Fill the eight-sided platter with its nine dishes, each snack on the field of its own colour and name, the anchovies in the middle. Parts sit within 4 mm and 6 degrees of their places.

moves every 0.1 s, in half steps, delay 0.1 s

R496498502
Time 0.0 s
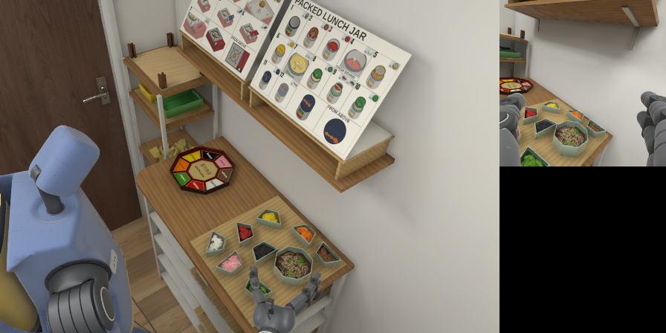C544 R539765415527507596595484474153t500408677i515590678m485590678e467849298

B499501503
B495504512
B490507524
R495494504 B485511536
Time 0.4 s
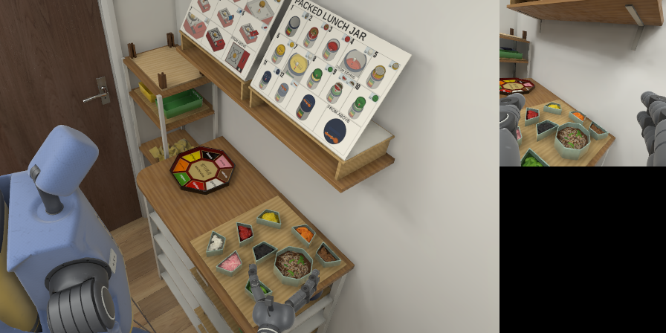C544 R537765421524507597596484478153t500408677i515590678m485590678e469849302

B481514546
B476517556
B473519565
B470520571
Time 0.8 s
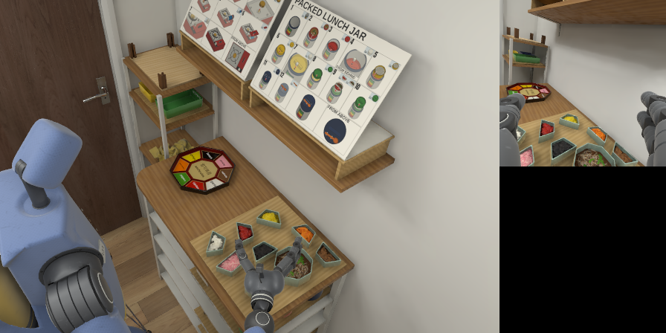C544 R526765446510507599598484491153t500408677i515590678m485590678e474849316

B468521575
B467522577
B467523578
B467522577
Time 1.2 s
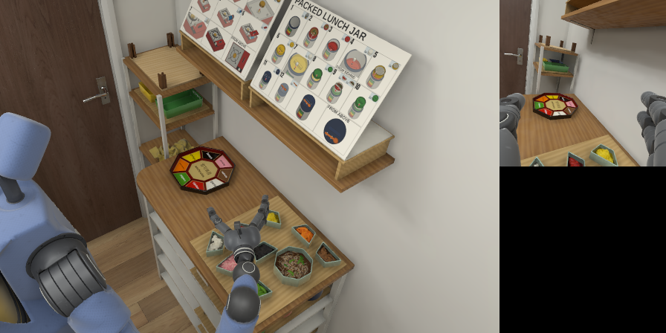C544 R498765487485507599597484516153t500408677i515590678m485590678e481849351

B469521574
B471520568
B474518562
B478515552
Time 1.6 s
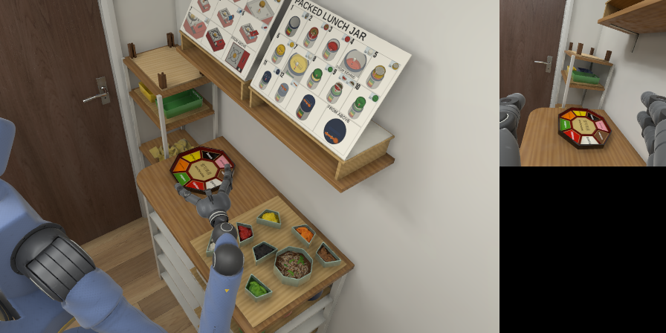C544 R471765512467507594593484534153t500408677i515590678m485590678e480849372

B482513543
B487510531
B492506519
B497502508
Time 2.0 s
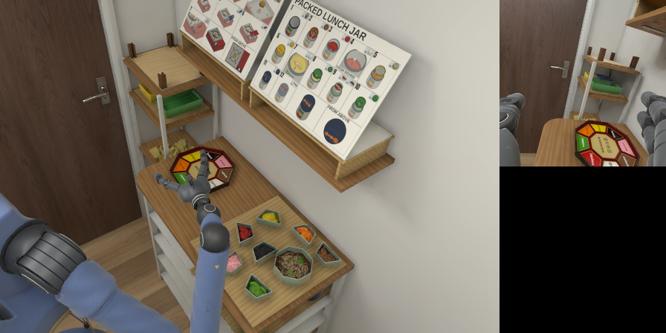C544 R452765525457507590588484544153t500408677i515590678m485590678e476849389

hold
hold
hold
hold
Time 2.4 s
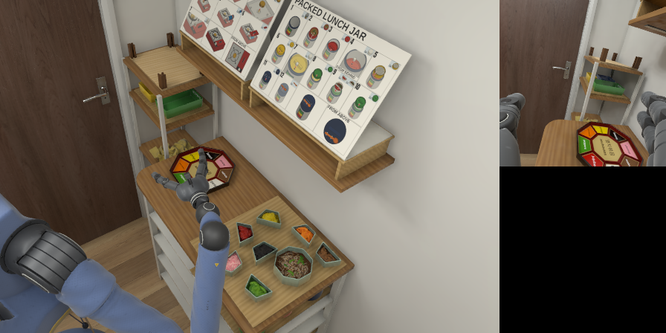C544 R452765526456507589588484545153t500408677i515590678m485590678e476849391

hold
hold
hold
R497494499
R496490500e497494497
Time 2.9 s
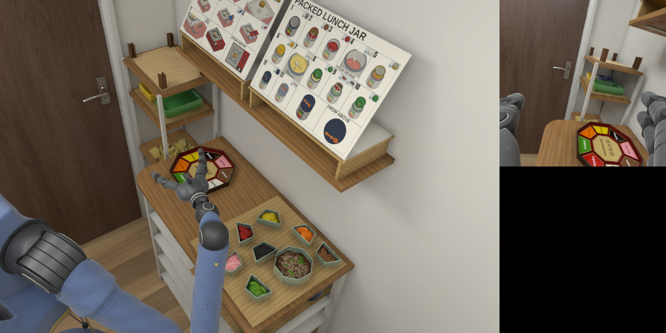C544 R451765526456507590588484545153t500408677i515590678m485590678e476849391

R496482500e496486495
R497474499e496478495
R497466499e496472495
R497460499e496464495
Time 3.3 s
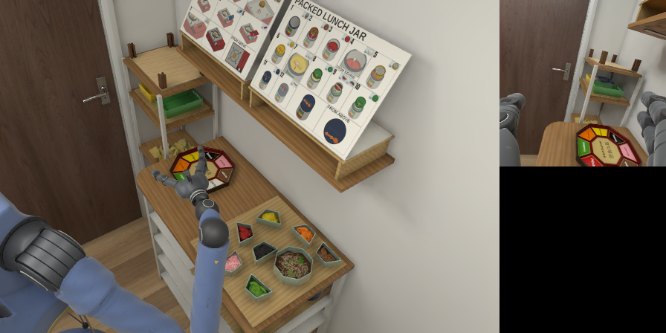C544 R451760526456507590588484545153t500408677i515590678m485590678e476844391

R496454500e498458496
R496446500e504454498
R497446499e504454500
R497452499e499458498
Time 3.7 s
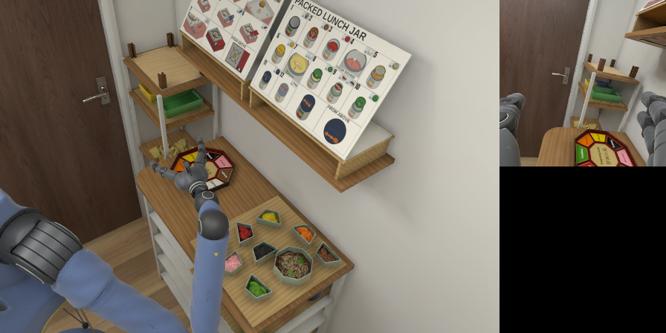C544 R451750526456507590588484545153t500408677i515590678m485590678e477836391

R497454499e497460497
R496454500e496460495
R496454500e496460495
R496454500e496460495
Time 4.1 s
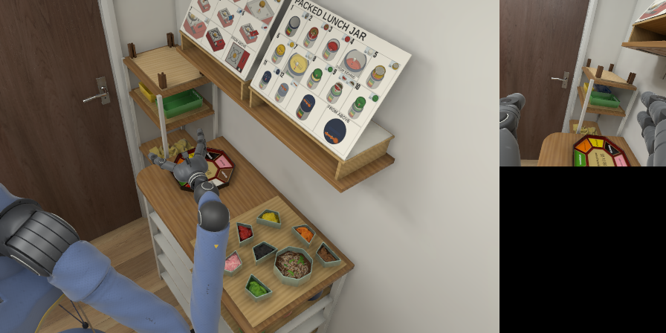C544 R451740526456507590588484545153t500408677i515590678m485590678e478824392

R497454499e496458495
R497454499e498458494
R497454499e496460495
R496454500e497460497
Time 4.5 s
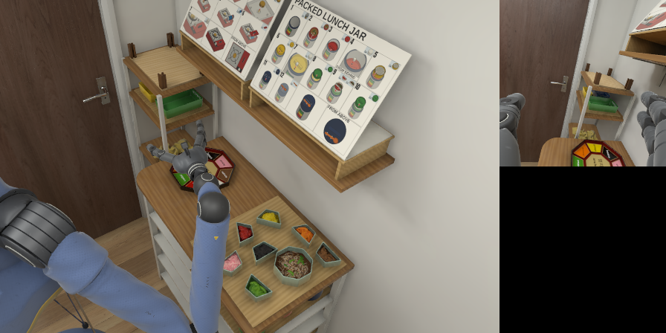C544 R451730526456507590588484545153t500408677i515590678m485590678e478815392

R496456500e496460495
R496456500e496462495
R497454497e497460497
R497456497e496460495
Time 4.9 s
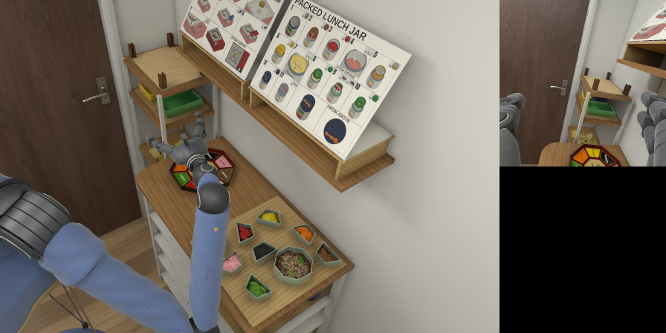C544 R451721526456507590588484545153t500408677i515590678m485590678e478806392

R496458500e495462493
R496454500e498460496
R497456499e498462496
R497458499e496464495
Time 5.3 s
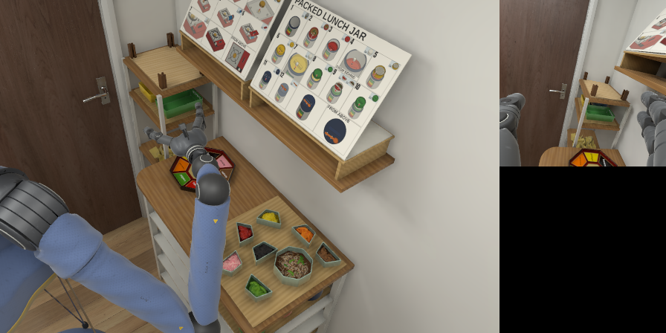C544 R451713526456507590588484545153t500408677i515590678m485590678e478799392

R496456500e496462495
R496454500e497460497
R496456500e496460495
R496456500e496460495
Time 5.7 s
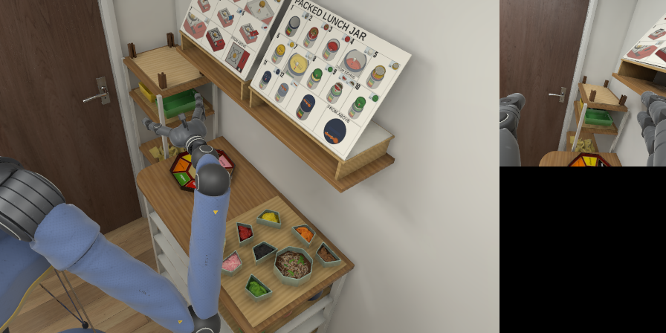C544 R451705526456507590588484545153t500408677i515590678m485590678e478790392

R497454499e496460495
R497454499e496460495
R496454500e498460494
R496456500e498460494
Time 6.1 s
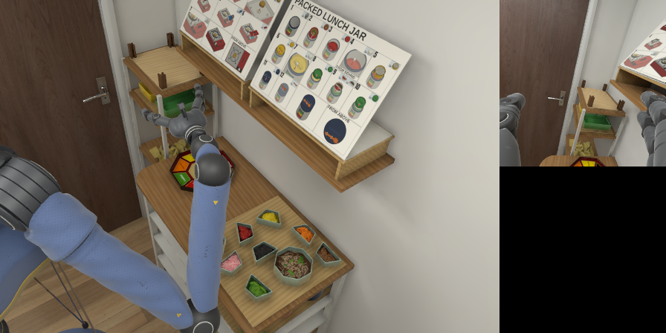C544 R452694526456507590588484545153t500408677i515590678m485590678e478779392

R495456498e496462495
R495456498e496462495
R496460500e493464494
R497468499e487468490
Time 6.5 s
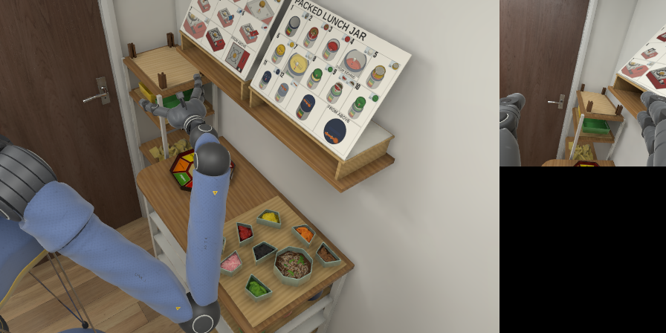C544 R451687526456507590588484545153t500408677i515590678m485590678e477772392

R497476499e488478492
R496484500e493488494
R496492500
hold
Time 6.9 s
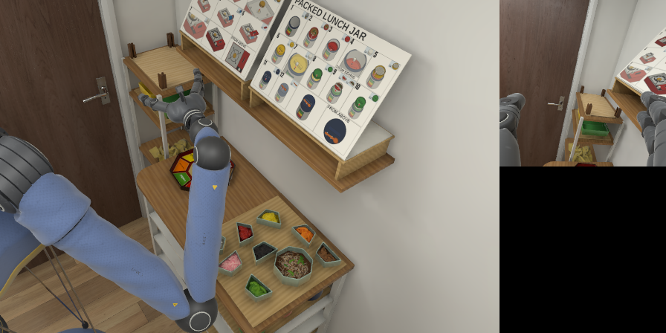C544 R451683526456507589588484545153t500408677i515590678m485590678e476767391

hold
R502514504500504500500
R508538508502510499500
R515566511502518499500
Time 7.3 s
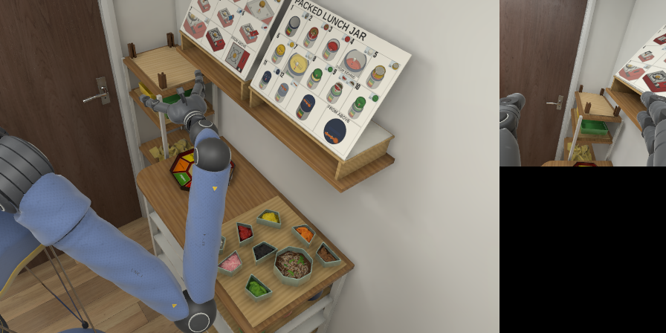C544 R453686527458507590589484543153t500408677i515590678m485590678e475768391

R521588515500524500500
R527604517500530500500e376580471
R531610517500536500500e356584477
R535614518498540501500e348578483
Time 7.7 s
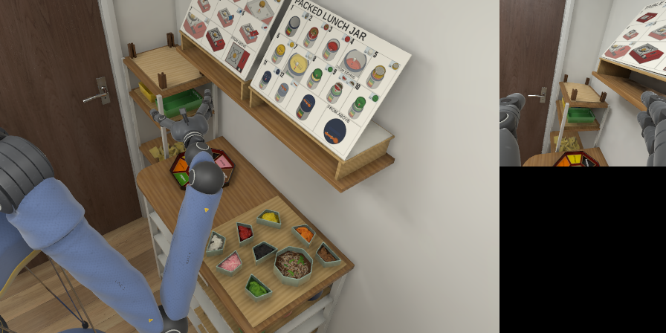C544 R460709531478506597596483522153t500408677i515590678m485590678e448786384

R542610517496540502500e350568493
R552604522496542500500e359558510
R563600526493542499500e365550530
R571594529492542501500e377542548
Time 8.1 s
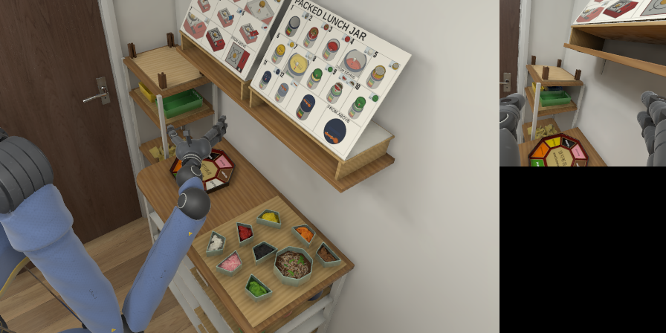C544 R472732535507509599599484495153t500408677i515590678m485590678e418799387

R574590532490542502500
R578586533486544503500
R582582531484544504500
R586578530483542507500
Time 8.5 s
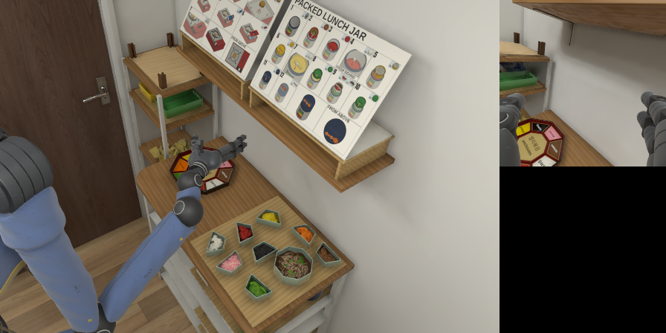C544 R490752541535518592593484468153t500408677i515590678m485590678e396805402

R587576527480542510500
R589572522477540512500
R589568517476538514500
R584560509473536520500
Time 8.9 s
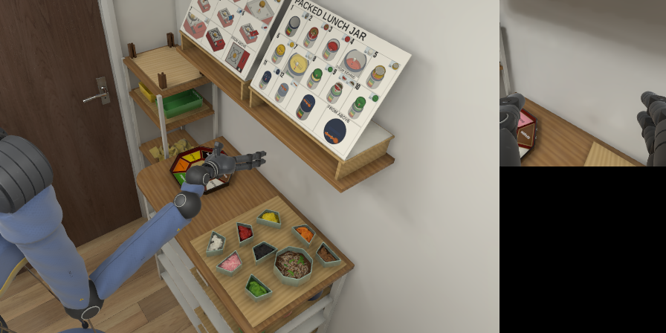C544 R507767546553532578584485449153t500408677i515590678m485590678e387806417

R576550497473534524500e542490565
R564532471471530529500e581488534
R550514447471526534500e609488507
R521488420473522535500e598488492
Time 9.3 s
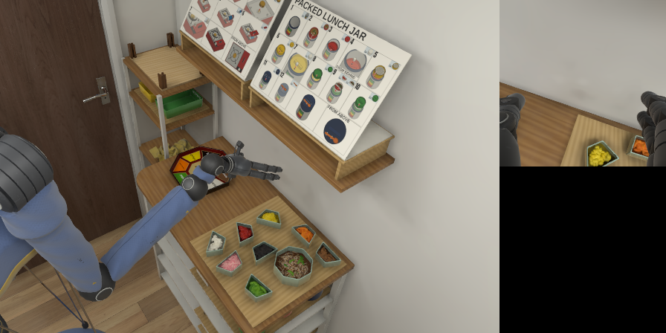C544 R523779540559560554573489433153t500408677i515590678m485590678e397803432

R495468398478520531500e574492485
R474456385485516526500e534496493
R466454382489512522500e499500507
R454456389496508517500e470502517
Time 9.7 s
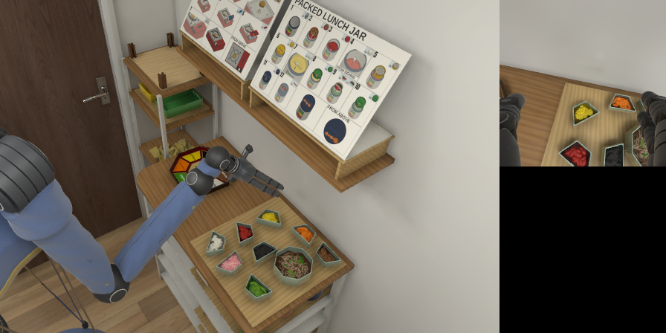C544 R521774520551575542568495427153t500408677i515590678m485590678e404803430

R454456389498508510500e464504502
R453462392502508504500e449506497
R453468402506508498500e439506495
R461476425505508496500e446506490
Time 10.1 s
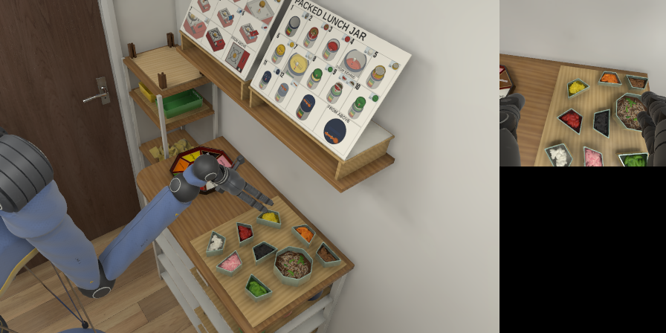C544 R511767497549577541564499423153t500408677i515590678m485590678e392803434

R470480449504506494500e462504487
R484486472e484502487
R494494490e500502494
Re508500494
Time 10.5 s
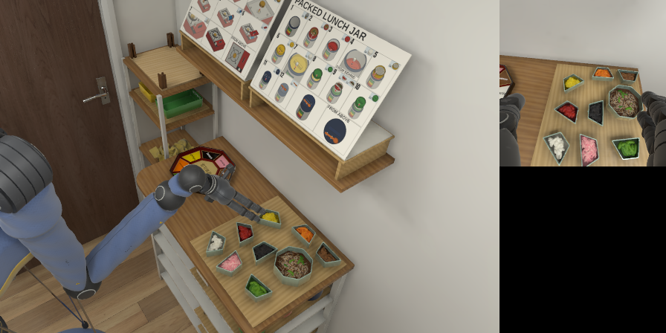C544 R506764488552574541562500422153t500408677i515590678m485590678e381804433

Re506500498
Re503500503
hold
R498502494502504504500t500508500i500492500m500492500
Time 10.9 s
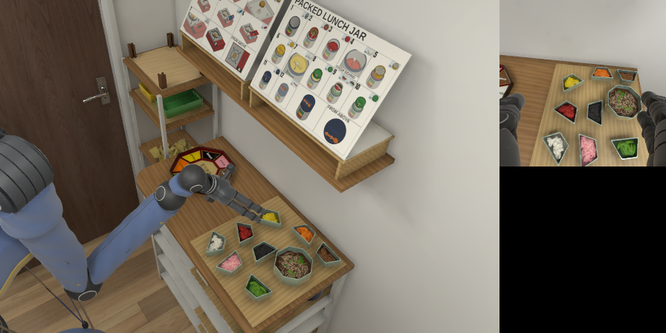C544 R506764488552575541562500421153t500408677i515590678m485590678e382804432

R503516486503512512500t500512500i500488500m500488500
R509534475506522519500t500511500i500489500m500489500
R513552462507530527500t500509499i500490499m500490499
R515566453507538534500t500507500i500489500m500489500
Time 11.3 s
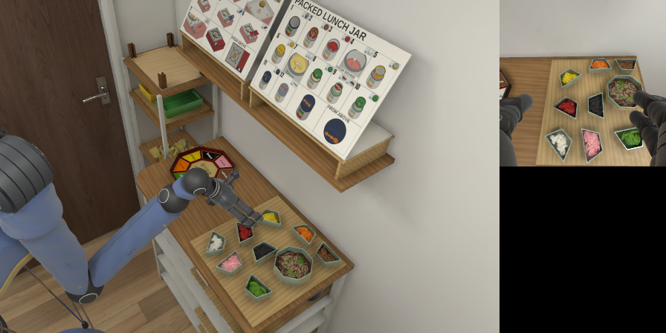C544 R508769484549579537552508415136t500420677i515578679m485578679e384805430

R517576447507544538500t500506500i500489500m500489500
R518584445505548539500t500506500i500488500m500488500
R521592446503550538500t500507500i500489500m500489500
R518596449500546532500t500507500i500496500m500496500
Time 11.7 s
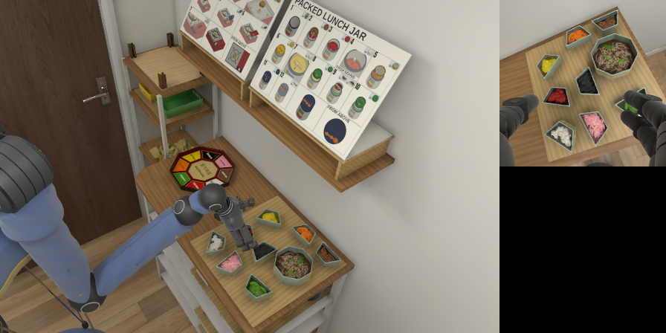C544 R512790471534590526511523403110t500430677i515562678m485562678e389805420

R516602455500542526500t500508500i500496500m500496500e505500465
R513602458499540524500t500509500e503500471
R513602458497540523500t500503500i500494500m500494500e512500465
R516582455495544524500i500499500m500499500
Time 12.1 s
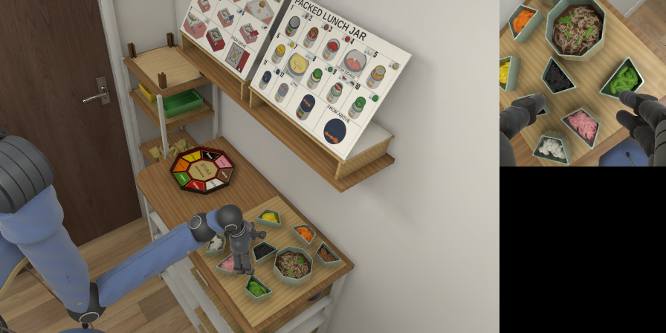C544 R515810462524595518481523405099t500438677i515559678m485559678e389806415

R518550449493550525500t500499500i500499500m500499500
R520524449493550525500t500512500i500491500m500491500
R517508452491546521500t500503500i500501500m500501500
R512502465492538516500
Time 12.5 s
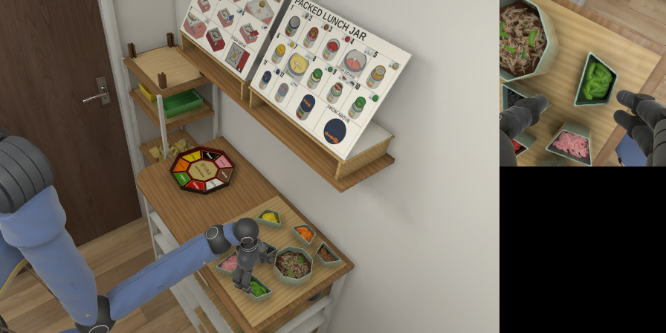C544 R520821450509599505441510420086t500444677i515553678m485553678e403804400

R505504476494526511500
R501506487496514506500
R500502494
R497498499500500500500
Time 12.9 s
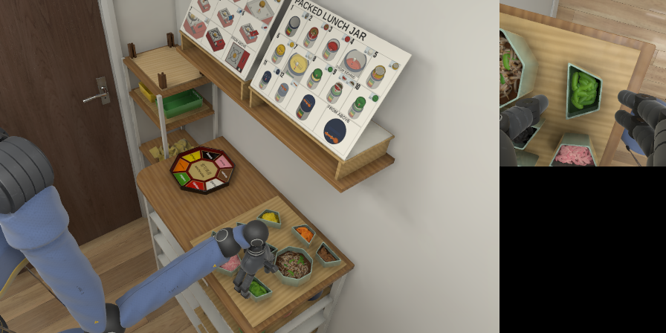C544 R521823447504600501431503428095t500441677i515558678m485558678e409802396

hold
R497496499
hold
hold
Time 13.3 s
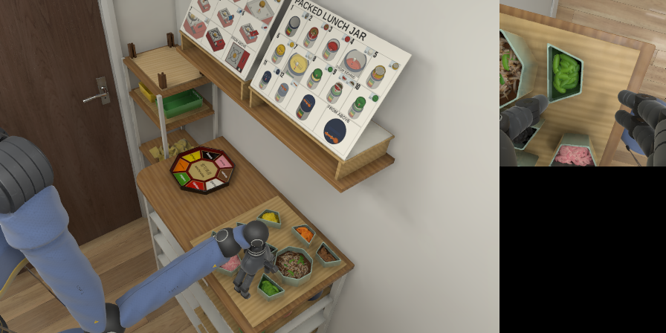C544 R521822447504600501431504428095t500441677i515558678m485558678e408802396

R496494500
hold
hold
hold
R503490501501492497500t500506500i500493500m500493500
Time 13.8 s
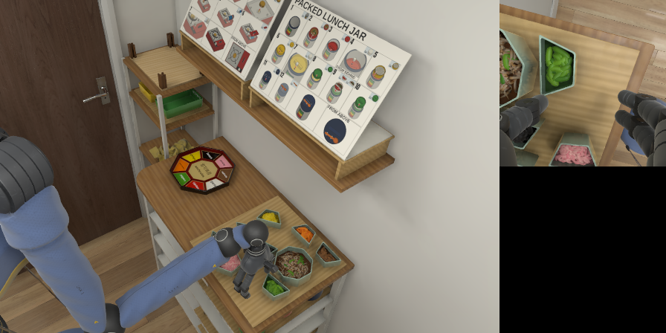C544 R521822447504600501431504427095t500441677i515558678m485558678e408802396

R511484506500482496500t500511500i500488500m500488500
R523486514498466496500m500488500
R535490518497450497500t500508500i500495500m500495500
R543490521497440493500i500496500m500496500
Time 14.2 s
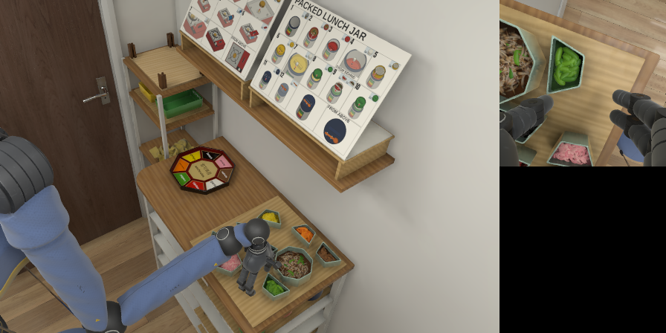C544 R525820449506600502446505416075t500450677i515547678m485547678e411802401

R544490523497438486500
R540486524498438479500t500508498i500492499m500492499
R541484522497438473500t500503499i500498499m500498499
R541486522496440469500t500499500i500501500m500501500
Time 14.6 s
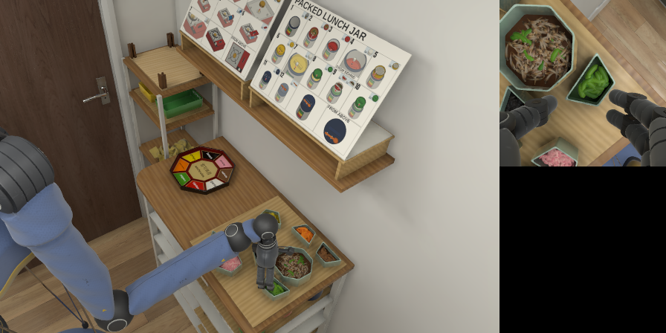C544 R534819453513599503484506401067t500455677i515544678m485544678e412802408

R541488522493440468500
R542488524490440472500
R544490523487440473500
R546490522482440477500
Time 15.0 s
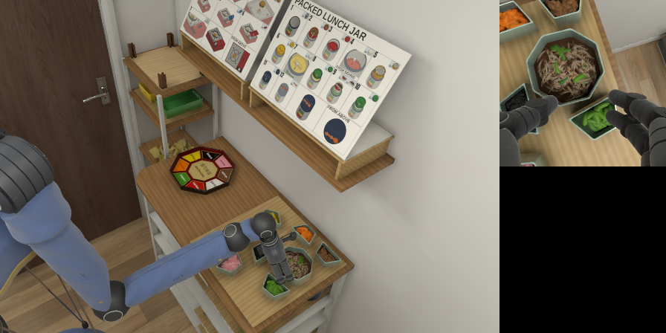C544 R545817459532594509535497407068t500454677i515544678m485544678e408803418

R547492524480440482500
R549496523478438489500
R549498523477438497500
R547500526476438504500
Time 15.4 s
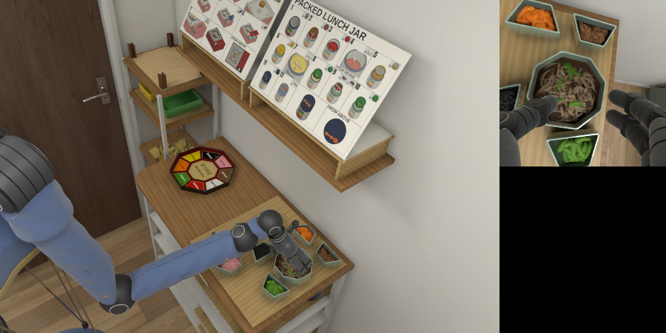C544 R556816464536593511572480434068t500454677i515545678m485544678e416801424

R547502524474440511500
R549502523476442516500
R549502523477442518500e598452559
R547502524480440519500e599446557
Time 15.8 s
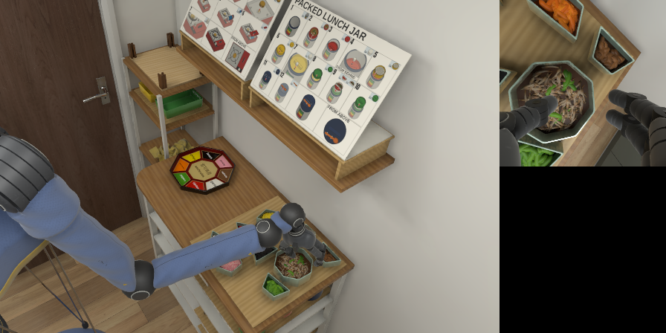C544 R565818469525596508593478471068t500454677i515545678m485544678e430796432

R549502523482438520500e599442546
R547502524487438521500
R549502523490438517500
R543502521492444512500
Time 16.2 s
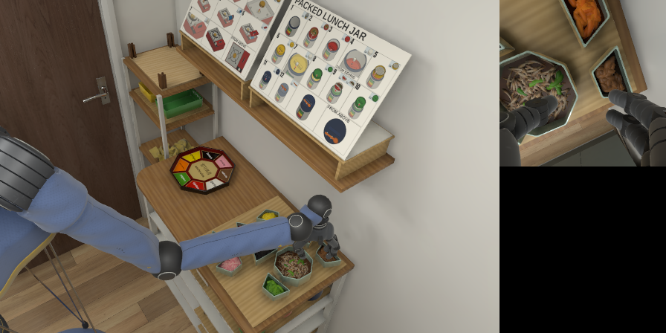C544 R575820474507600503598492518068t500454677i515545678m485544678e449784442

R535502518496450506500
R525504513499462503500
R514504507500478500500
R503504503500490500500
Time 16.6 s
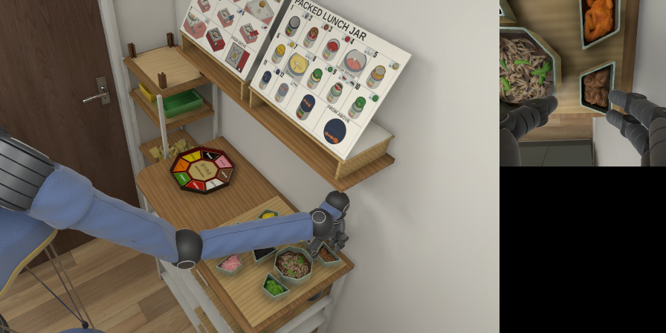C544 R584822479500600500584500554068t500454677i515545678m485544678e463774445

R500498500
hold
hold
Rt500516500i500516500m500516500
hold
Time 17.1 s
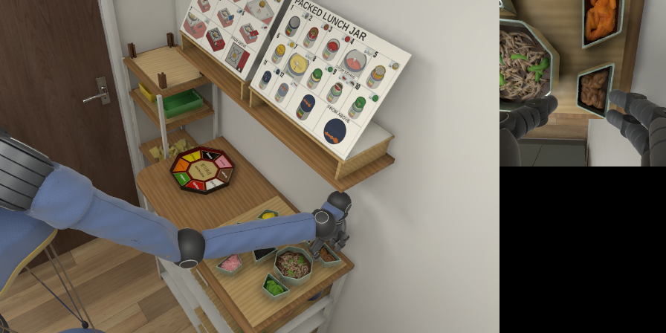C544 R585822479500600500582500557068t500454677i515545678m485545678e464774445

hold
hold
hold
hold
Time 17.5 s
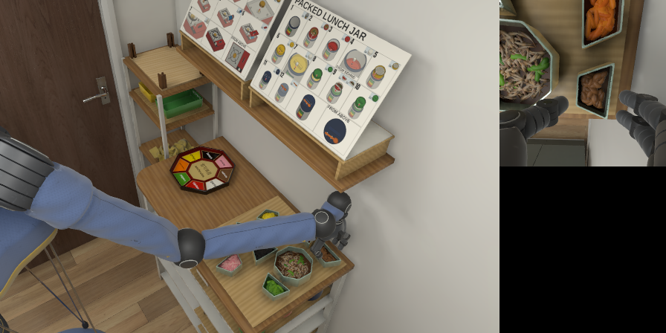C544 R585822479500600500582500557068t500470677i515560678m485560678e463774445

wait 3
R500508500
R502520499
R502526499
R500526500
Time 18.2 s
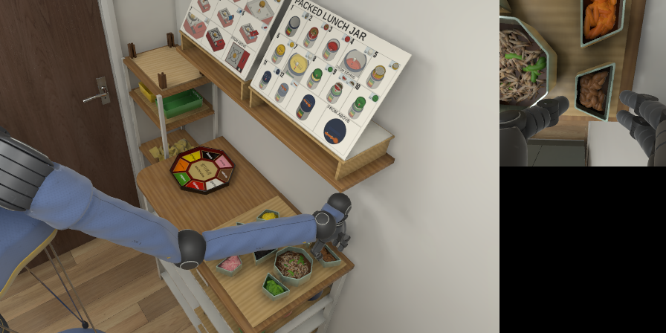C544 R585826479500600500582500557068t500470677i515560678m485560678e464774444

R498524501
R496520500
R496512500
R497506499
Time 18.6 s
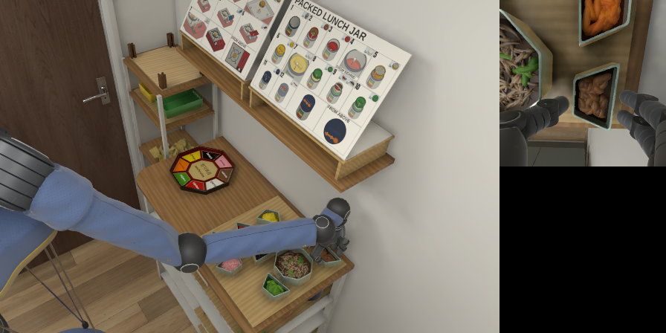C544 R585832479500600500582500557068t500470677i515560678m485560678e464775441

R497500499
hold
hold
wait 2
Rt500508500i500490500m500491500
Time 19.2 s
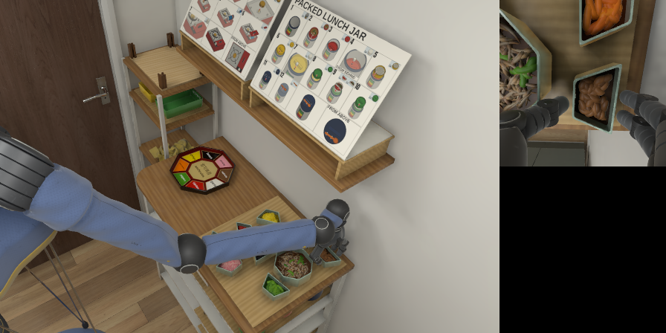C544 R586832479500600500582500557068t500470677i515560678m485560678e464775441

hold
Rm500492500
Rt500504500i500494500m500494500
Rt500507499i500492500m500492500
R497496499t500509497i500489499m500489499
Rt500512496i500487499m500487499
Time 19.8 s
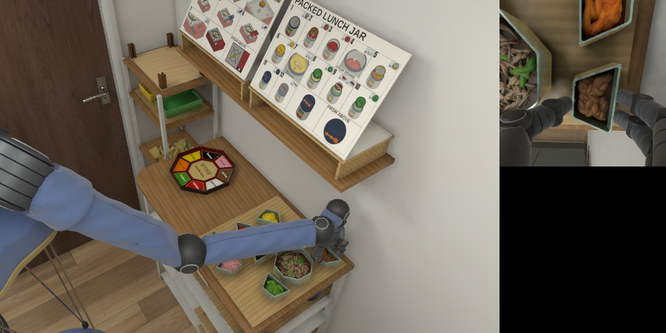C544 R586832479500600500582500557054t500475677i515552678m485552678e464775441

Rt500514495i500485498m500485498
Rt500516494i500484498m500484498
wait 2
R497474499
R496450500
R489420509499502498500
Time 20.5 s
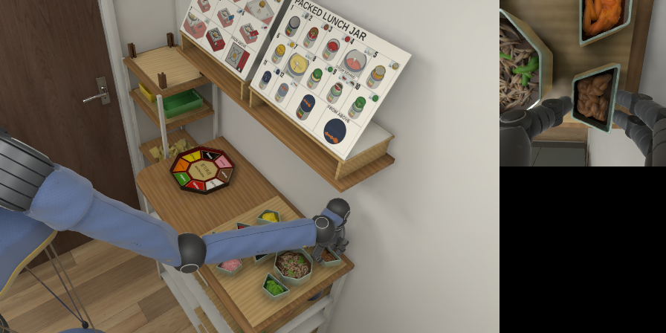C544 R586830479500600500582500557054t500475677i515552678m485552678e464775441

R475410523500504500500
R450434551500510500500
R425470581500518500500
R410494596498520501500e448520541
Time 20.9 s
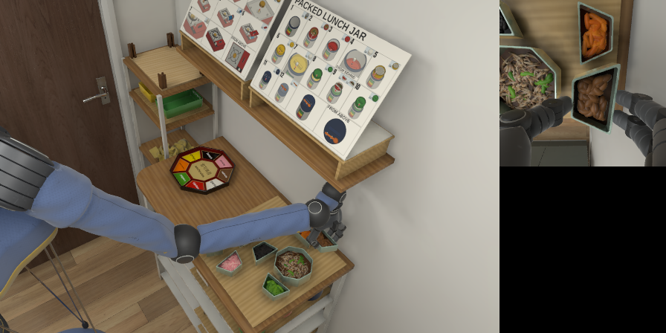C544 R578816487501600500585499552054t500475677i515552678m485551678e460775450

R409496598498520501500
R410496598501520502500
R410498596503520501500
R408498596501520502500
